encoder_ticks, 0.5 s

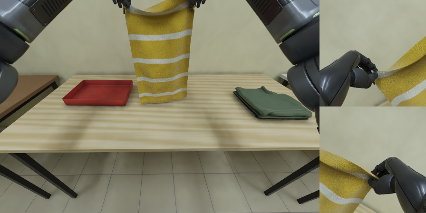R joints 124 14 -68 44 57 -54 28, 768 -121 483, 63 12 -76, 76 7 64, 0, tips 18 48 122, 21 59 127, 2 53 124, -13 49 122, -27 51 109. L joints 127 17 -79 47 62 -48 33, 773 125 482, 67 -13 -73, -73 7 -68, 0, tips 19 -47 121, 22 -60 126, 4 -53 123, -12 -50 122, -27 -53 110. Torso joints 178. Base. Head 0 29. Camera 174 0 470, 78 0 -62, 0 -100 0
3461,2213,1274,2553,2693,1428,2366,0,18,48,122,21,59,127,2,53,124,-13,49,122,-27,51,109,3492,2244,1147,2583,2755,1502,2425,0,19,-47,121,22,-60,126,4,-53,123,-12,-50,122,-27,-53,110,178,0,0,2048,2047,2374

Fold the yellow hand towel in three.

3461,2213,1274,2553,2693,1428,2366,0,21,79,101,20,32,113,4,43,119,-13,49,122,-27,51,109,3492,2244,1147,2583,2755,1502,2425,0,21,-79,100,20,-33,114,4,-45,119,-13,-50,122,-27,-53,110,178,0,0,2048,2047,2373
